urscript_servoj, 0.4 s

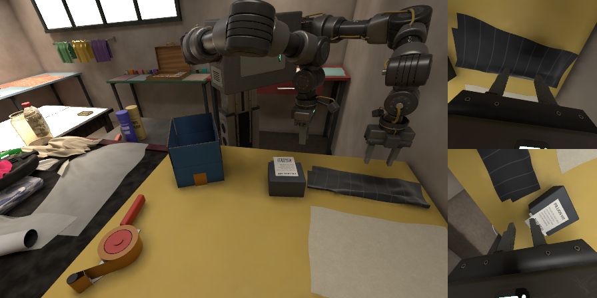R joints 101 1 -107 112 -69 2 -15, 416 -8 967, 3 4 -100, 58 -82 -1, 30. L joints 94 14 -113 78 -70 8 -68, 588 157 916, 0 1 -100, 67 74 1, 52. Torso joints 777. Base. Camera 909 -500 1366, -79 29 -54, 40 91 -8
servoj([1.7670, 0.0206, -1.8620, 1.9543, -1.2084, 0.0325, -0.2666]) # right
rq_move(185) # right
servoj([1.6467, 0.2507, -1.9742, 1.3592, -1.2156, 0.1466, -1.1868]) # left
rq_move(133) # left
set_torso([0.777])
set_base([0.000, 0.000, 0.0000])

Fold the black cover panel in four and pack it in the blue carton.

servoj([1.7680, 0.0196, -1.8612, 1.9633, -1.2090, 0.0330, -0.2547]) # right
servoj([1.6514, 0.2613, -1.9817, 1.3843, -1.1941, 0.1485, -1.1376]) # left
set_torso([0.779])
